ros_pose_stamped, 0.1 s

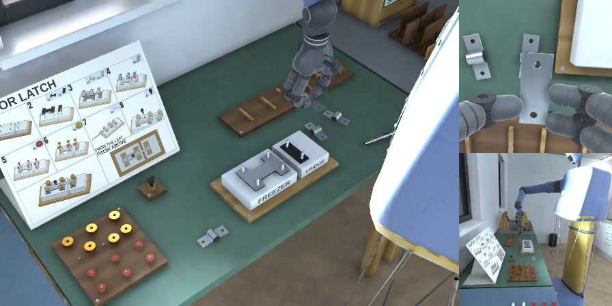R 491 -380 101, 1 0 -100, 34 94 0, 22, tips 0 -24 159, 15 21 160, -15 21 160. Base. Camera 48 766 1111, 36 -61 -71, -86 -52 1
pose: {position: {x: 0.4909, y: -0.3804, z: 0.1013}, orientation: {x: 0.174, y: 0.985, z: -0.001, w: 0.003}}
gripper: {position: 0.0221}
thumb: {thumb_x: 0.0000, thumb_y: -0.0239, thumb_z: 0.1592}
index: {index_x: 0.0152, index_y: 0.0207, index_z: 0.1601}
middle: {middle_x: -0.0152, middle_y: 0.0206, middle_z: 0.1603}
base: {forward: 0.0000, left: 0.0000, turn_left: 0.000}

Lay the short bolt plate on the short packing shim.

pose: {position: {x: 0.4813, y: -0.3249, z: 0.1001}, orientation: {x: 0.174, y: 0.985, z: 0.001, w: 0.001}}
gripper: {position: 0.0074}
thumb: {thumb_x: 0.0000, thumb_y: -0.0160, thumb_z: 0.1554}
index: {index_x: 0.0152, index_y: 0.0149, index_z: 0.1578}
middle: {middle_x: -0.0152, middle_y: 0.0143, middle_z: 0.1575}
